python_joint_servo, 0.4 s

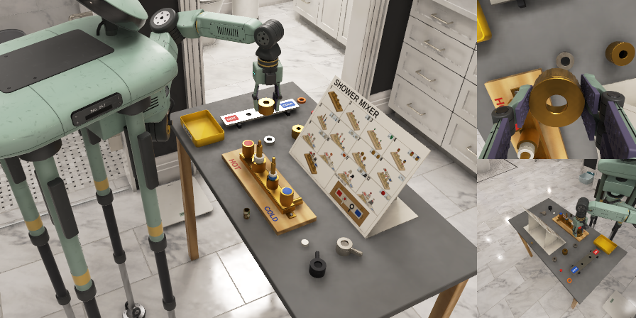R joints -45 111 70 118 62 96 -134, 591 -129 168, 1 0 -100, 83 -56 1, 51. Torso joints 617. Base. Camera -396 -980 1022, 55 54 -64, 70 -71 0
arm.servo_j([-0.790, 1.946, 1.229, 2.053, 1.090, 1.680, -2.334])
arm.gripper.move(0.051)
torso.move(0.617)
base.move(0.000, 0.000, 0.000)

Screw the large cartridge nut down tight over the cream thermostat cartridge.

arm.servo_j([-0.631, 2.009, 1.097, 2.129, 0.946, 1.697, -2.545])
arm.gripper.move(0.042)
